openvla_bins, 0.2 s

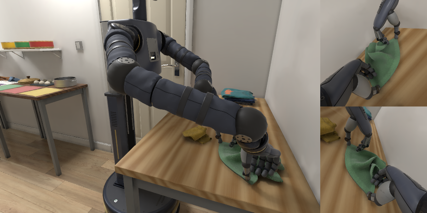R 262 190 510, 5 94 34, 76 -26 60, 26, tips 15 26 124, 21 67 125, 4 68 126, -13 68 122, -28 70 109. L 252 134 679, 5 95 30, -80 -14 58, 26, tips 15 -27 124, 21 -68 126, 4 -67 125, -13 -68 122, -28 -70 109. Base. Camera 1172, -2 -95 -32

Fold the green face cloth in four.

128 129 128 128 130 128 68 128 128 128 128 128 128 128 128 128 128 128 128 128 128 128 128 129 128 128 128 128 69 128 128 128 128 128 128 128 128 128 128 128 128 128 128 128 128 128 128
